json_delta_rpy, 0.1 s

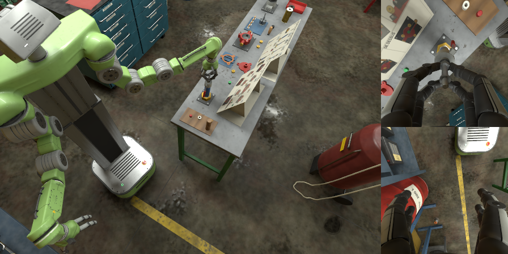R 434 -377 216, 0 0 -100, 0 100 0, 126, tips 18 -74 147, 18 74 147, -18 74 147, -18 -74 147. L 309 705 208, 0 -1 -100, -66 -75 1, 11, tips 18 13 145, 18 -13 146, -18 -5 143, -18 5 143. Base. Camera 794 -93 1261, -28 37 -88, 76 65 3

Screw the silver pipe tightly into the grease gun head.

{"left": {"position": {"x": 3.3, "y": 1.1, "z": 0.0}, "rotation": {"roll": -0.1, "pitch": -0.4, "yaw": -12.0}, "grip": 0.00}}
